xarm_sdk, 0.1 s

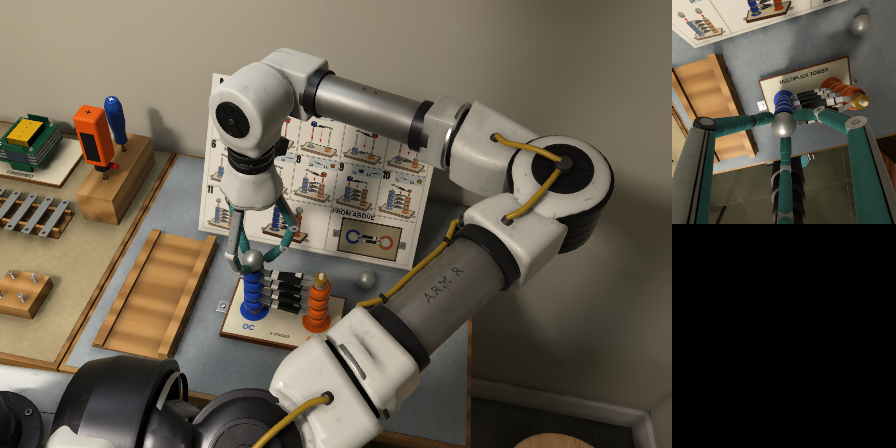R 424 -129 155, 0 1 -100, -75 -66 0, 31, tips 0 -22 199, 21 8 199, -17 13 199. Base. Camera -137 -253 870, 68 0 -74, 10 -99 9
arm.set_servo_cartesian([423.6, -129.0, 155.4, -179.7, 0.3, -48.8])
arm.set_gripper_position(148)
arm.move_thumb(0.0, -21.9, 199.3)
arm.move_index(20.7, 8.0, 199.3)
arm.move_middle(-16.6, 12.6, 199.1)
base.move(0.0, 0.0, 0.0)

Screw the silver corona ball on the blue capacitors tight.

arm.set_servo_cartesian([424.0, -129.4, 159.3, -179.8, 0.2, -49.1])
arm.set_gripper_position(157)
arm.move_thumb(0.0, -22.8, 199.3)
arm.move_index(22.1, 10.1, 199.3)
arm.move_middle(-17.5, 12.5, 199.1)
